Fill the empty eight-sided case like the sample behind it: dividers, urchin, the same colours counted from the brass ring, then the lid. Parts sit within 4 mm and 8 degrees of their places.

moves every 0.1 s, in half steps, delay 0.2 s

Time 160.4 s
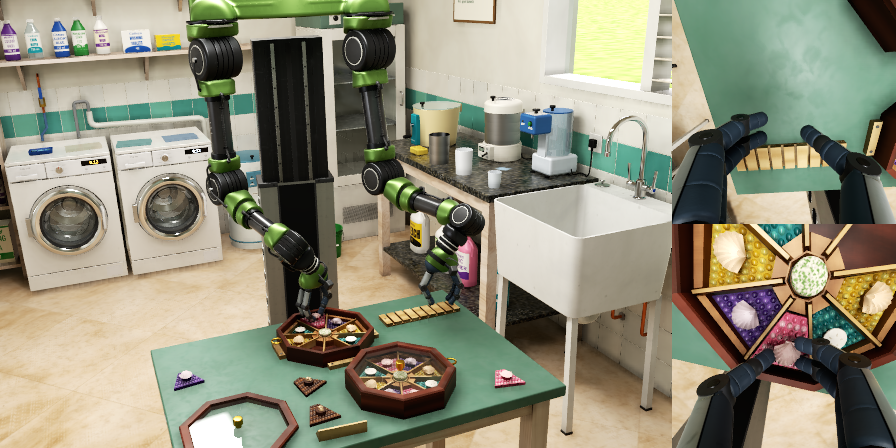C519 R476720687500600501425501434020t500482645i512519647m488519646e413638740 L564707676499600500402499481036t500527646i512474647m488474646e530637747

R499518502
R499514502
hold
hold
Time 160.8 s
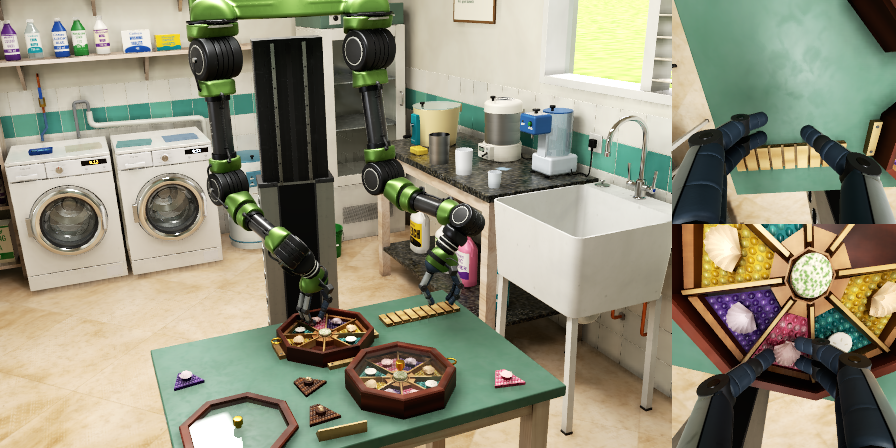C519 R476723687500600501425501434020t500482645i512519647m488519646e413638739 L564707676499600500402499481036t500527646i512474647m488474646e530637747

hold
Rt500502499i500497499m500498499
Rt500501500i500499500m500500501
Rt500499500i500502500m500502500
Rt500497500i500503500m500503500
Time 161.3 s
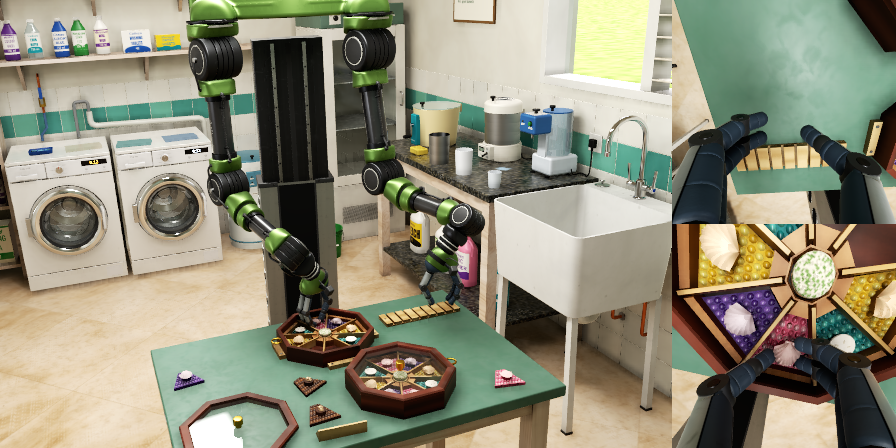C519 R476724687500600501425501434020t500482645i512519647m488519646e414638739 L564707676499600500402499481036t500527646i512474647m488474646e530637747

Ri500503500
Ri500503500
Ri500503500m500502500
Ri500504501m500503500
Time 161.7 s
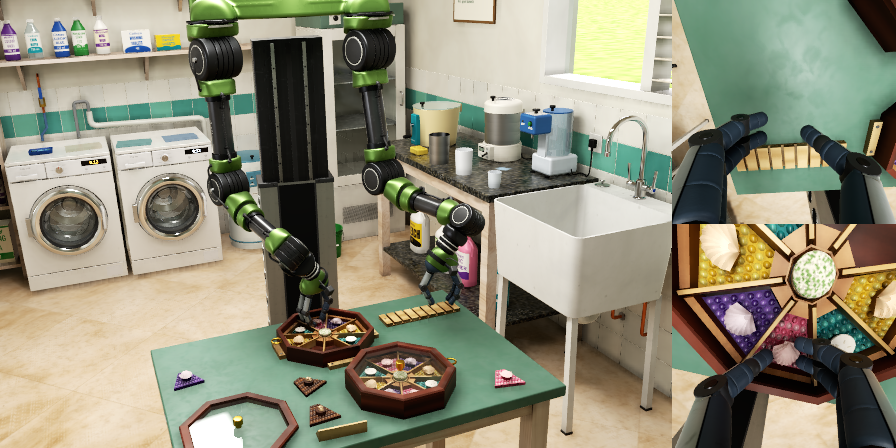C519 R476724687500600501425501434024t500479645i512520646m488520646e414638739 L564707676499600500402499481036t500527646i512474647m488474646e530637747

R497488501
R498470499i500505501
R492454486497486498500t500495500i500509501m500506501
R478448462490462494500i500504500m500504500
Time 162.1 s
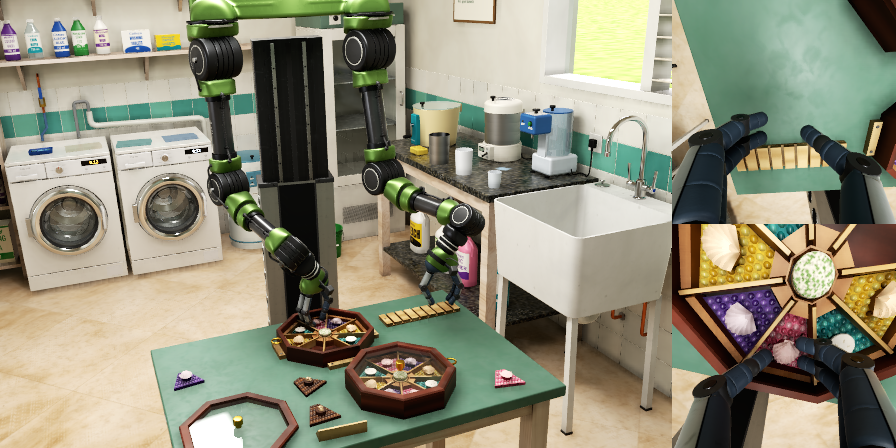C519 R476724687500600501425500434026t500478645i512521646m488522646e413638739 L564707676499600500402499481036t500527646i512474647m488474646e530637747

R456458433486432492500i500501500
R434474410482406494500t500498500
R415488399481390501500
R404494399482382508500
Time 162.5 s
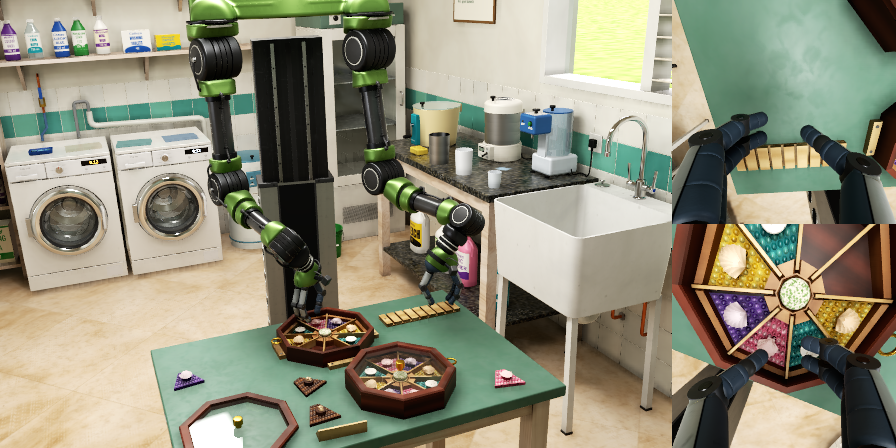C519 R473716681503600496439499421036t500474645i512527647m488526646e414638738 L564707676499600500402499481036t500527646i512474647m488474646e530637747

R395496402483380513500
R391498406484380519500
R385498412488380521500
R382500421493380524500
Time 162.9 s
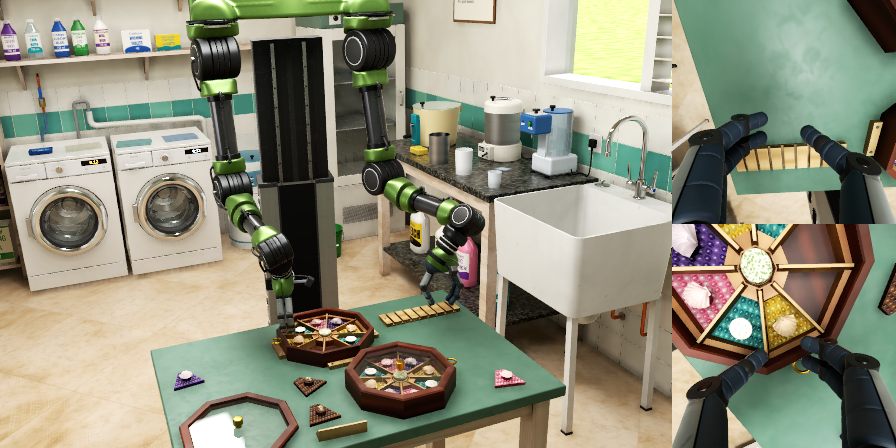C519 R456715661508599488509487401036t500473645i512526647m488526646e418637729 L564707675499600500402499481036t500527646i512474647m488474646e530637747

R380500432499380525500
R379502441505380524500
R382504449508378521500
R383506454513378517500
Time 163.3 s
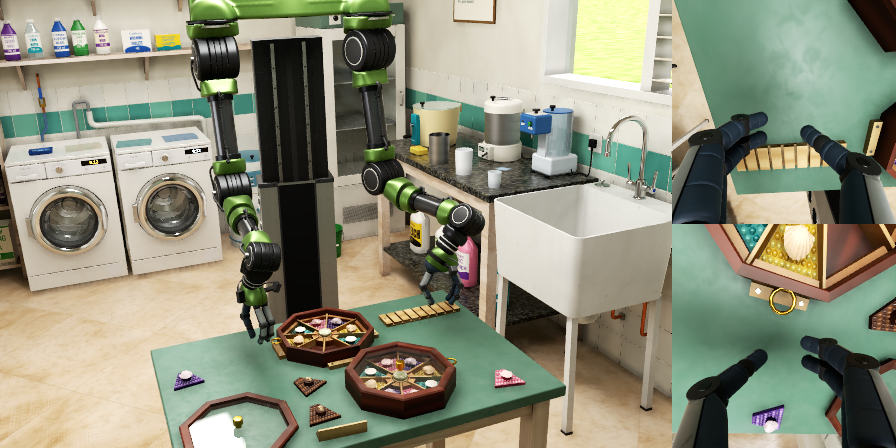C519 R437715648505599488572488432036t500473645i512526647m488526646e420636722 L564707676499600500402499481036t500527646i512474647m488474646e530637747

R386504454513376513500
R387504448511376509500
R391502441506378506500
R393502433500380504500
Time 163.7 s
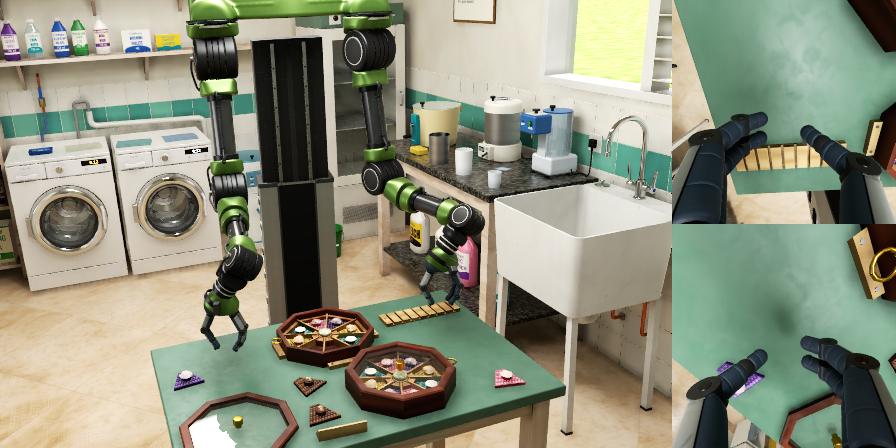C519 R417715639502600499600498496036t500473645i512526647m488526646e417636721 L564707676499600500402499481036t500527646i512474647m488474646e530637747

R404502434496392502500
R419506441496408502500
R444512458496434502500
R468518476496462502500
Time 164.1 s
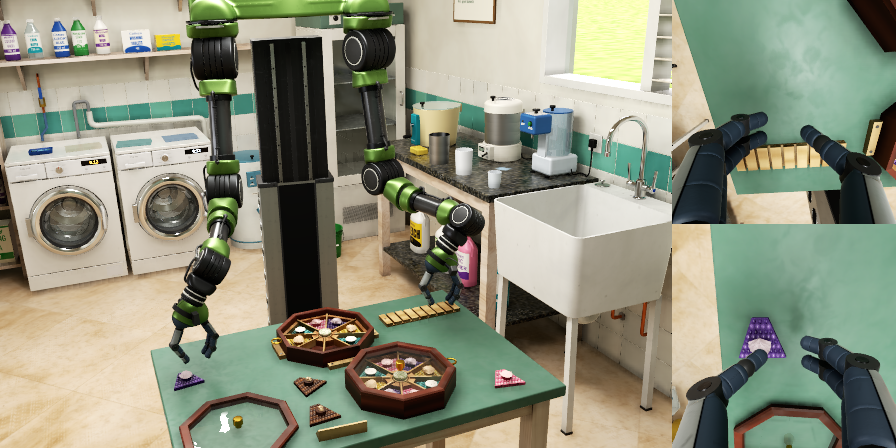C519 R400716628501600502581498559036t500473645i512526647m488526646e414636721 L564707676499600500402499481036t500527646i512474647m488474646e530637747

R485516489
R497512498
R499508502498498499500
hold
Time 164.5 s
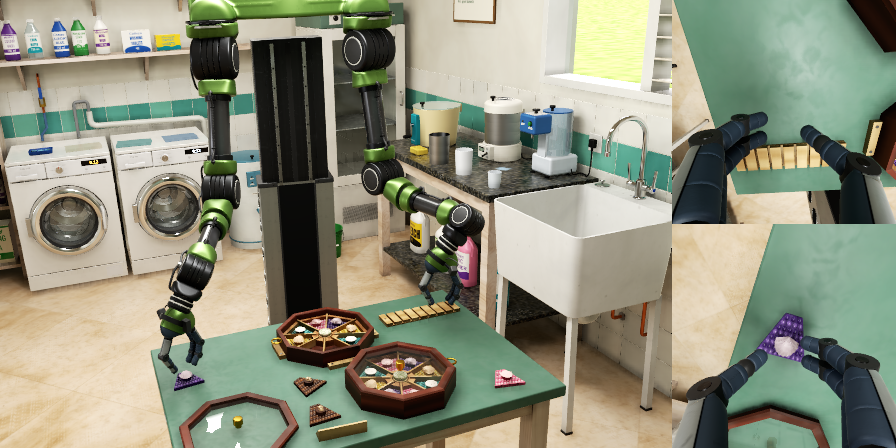C519 R394719624500600501565499576036t500473645i512526647m488526646e412635718 L564707676499600500402500481036t500527646i512474647m488474646e530637747

hold
hold
hold
hold
R502498501
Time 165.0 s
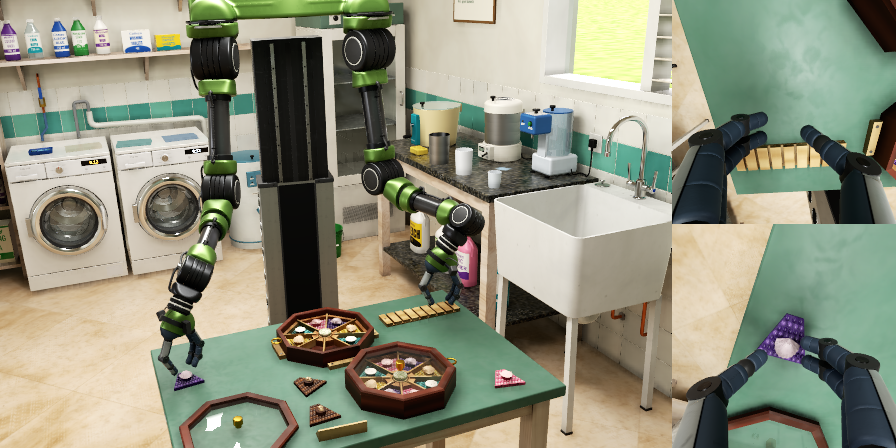C519 R394720624500600500565500576036t500473645i512526647m488526646e412635718 L564707676499600500402499481036t500527646i512474647m488474646e530637747

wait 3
R504504500
R508508498t500503500i500497499m500497500
R505518499t500503499m500498500
R503526499t500502500i500497500m500498500
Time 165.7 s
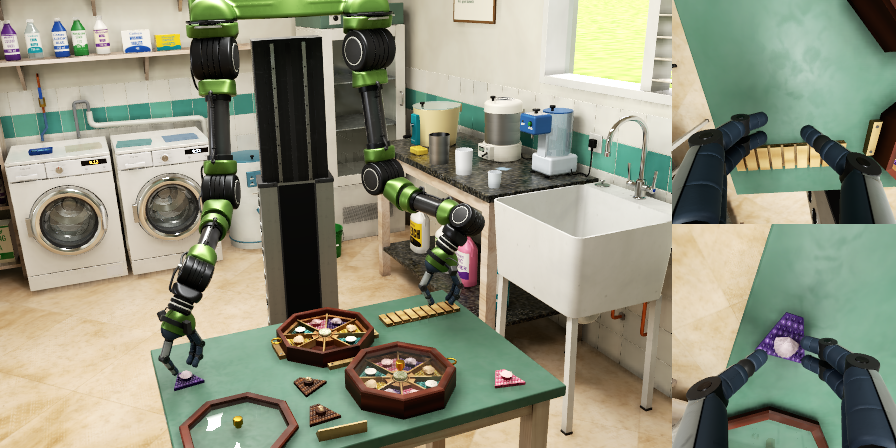C519 R394720623500600500565500576036t500473645i512526647m488526646e412635718 L564707676499600500402499481036t500527646i512474647m488474646e530637747

R500528500t500502500i500498500
R501526503t500505499i500496499m500497499
R501518503t500501500i500499500m500499500
R501512503t500499500i500501500
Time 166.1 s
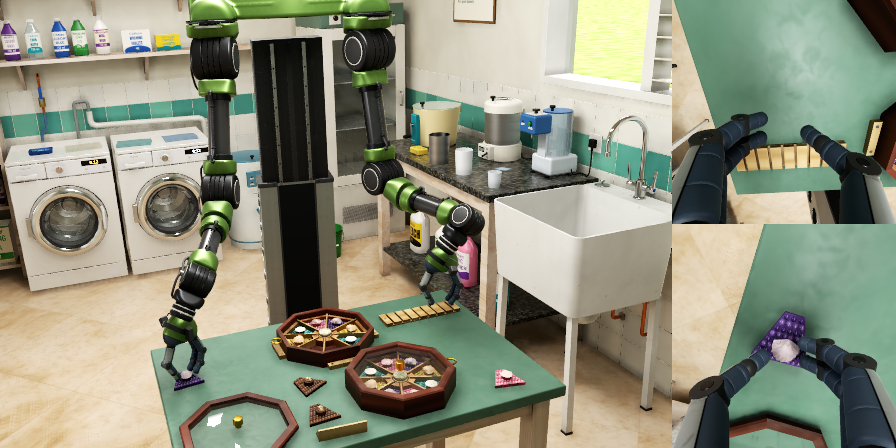C519 R395724623500600501565499576030t500476645i512523646m488524646e412635716 L564707676499600500402499481036t500527646i512474647m488474646e530637747

R499506502t500497501m500500501
hold
Ri500501501
Rt500502501i500497501m500497501
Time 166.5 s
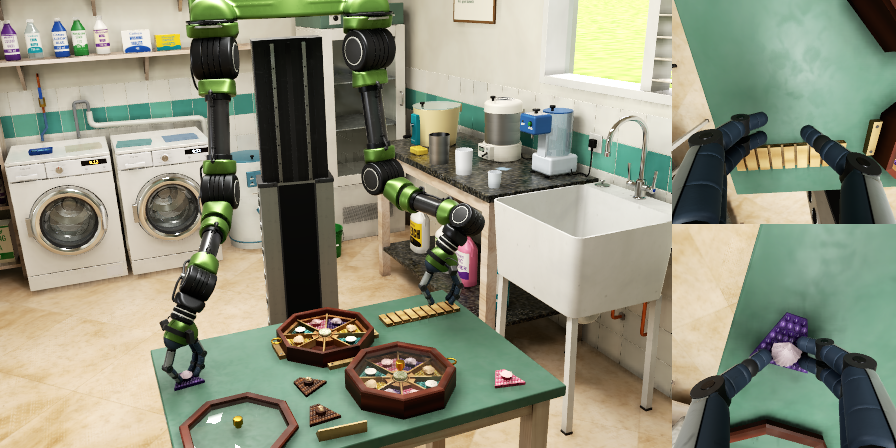C519 R395726623500600500565500576028t500477645i512523646m488523646e412635715 L564707676499600500402499481036t500527646i512474647m488474646e530637747

Rt500504500i500496500m500496500
Rt500505500i500495500m500495500
Rt500505500i500499500m500495500
Rt500499500m500495500
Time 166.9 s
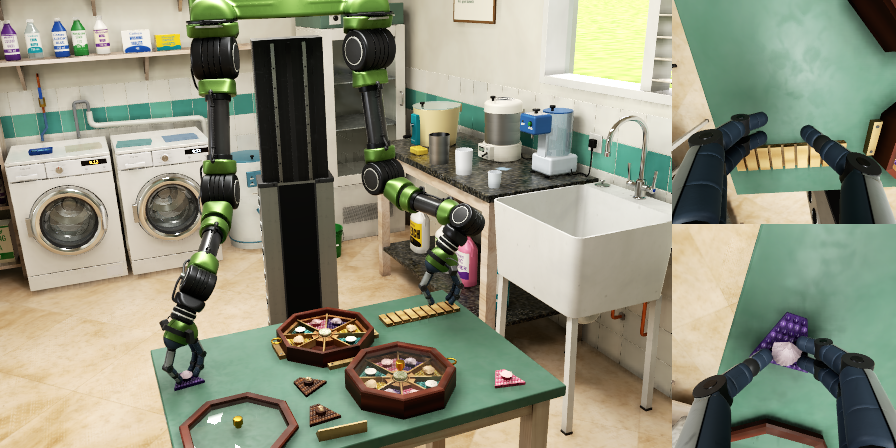C519 R395726623500600500565500576025t500479645i512522647m488520647e412634715 L564707676499600500402499481036t500527646i512474647m488474646e530637747

Rt500502499i500497499m500498499
Rt500506498i500494498m500496498
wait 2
R500500504
R500494504
R500476504
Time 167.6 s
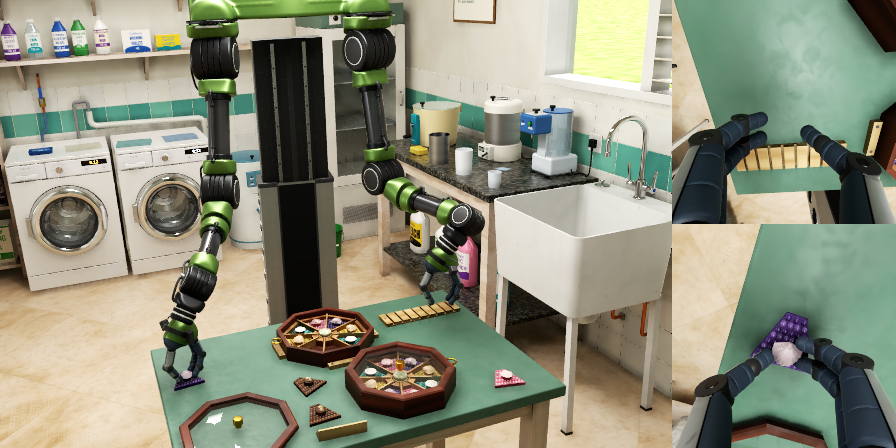C519 R395726623500600500565500576022t500481645i512521646m488519646e412634715 L564707676499600500402499481036t500527646i512474647m488474646e530637747

R502454504
R518430508500506500500
R542420515500514500500
R577438527500526500500
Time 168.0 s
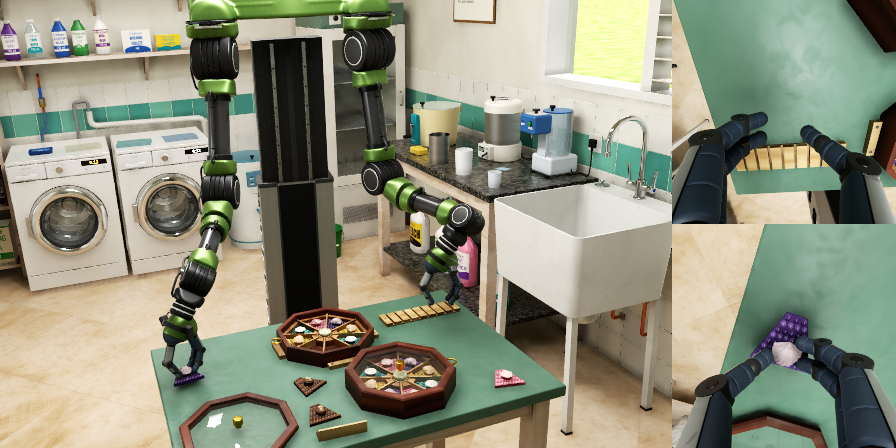C519 R395722623500600500565500576022t500481645i512521646m488518646e412635717 L564707676499600500402500481036t500527646i512474647m488474646e530637747

R606466537500536500500
R625490543500540500500
R630496544500542500500
R631498545500544500500
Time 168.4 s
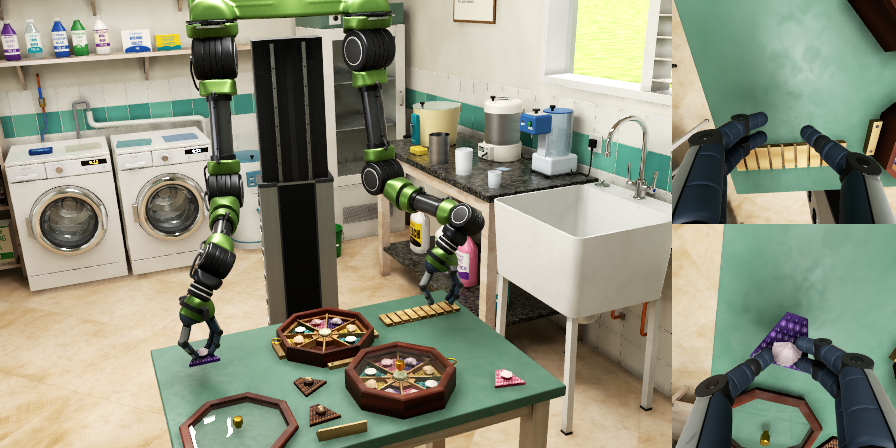C519 R409712628500600500576500565022t500481645i512521646m488518646e414636723 L564707676499600500402500481036t500527646i512474647m488474646e530637747

R630498546501544498500
R632500547501544498500
R630500546503544499500
R633500546503544499500
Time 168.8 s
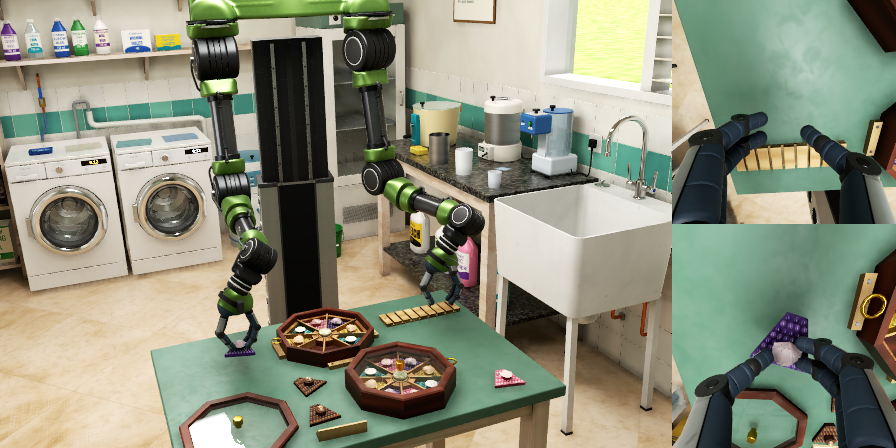C519 R431712635500600500590500543022t500481645i512521646m488518646e419636723 L564707676499600500402500481036t500527646i512474647m488474646e530637747

R633498546503544499500
R630500546501542498500
R625500543501542498500
R608510538501536498500
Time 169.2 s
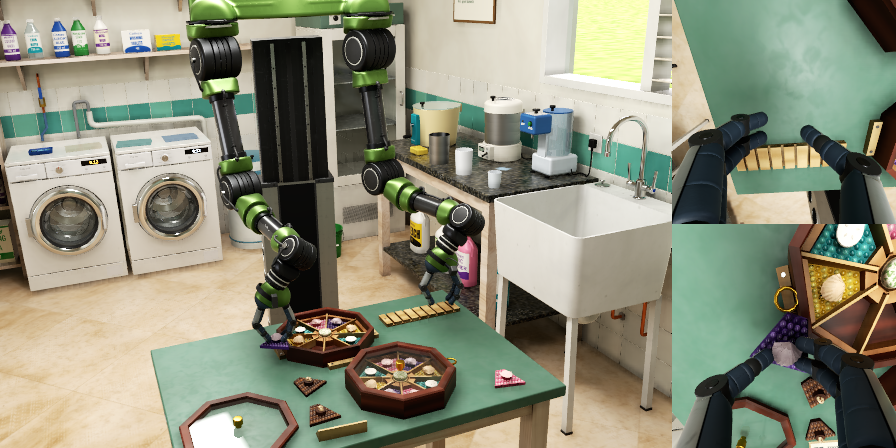C519 R451712642499600500598501522022t500481645i512521646m488518646e426634718 L564707676499600500402500481036t500527646i512474647m488474646e530637747

R585518529501528498500
R551524520501518498500
R524522510
R507518504
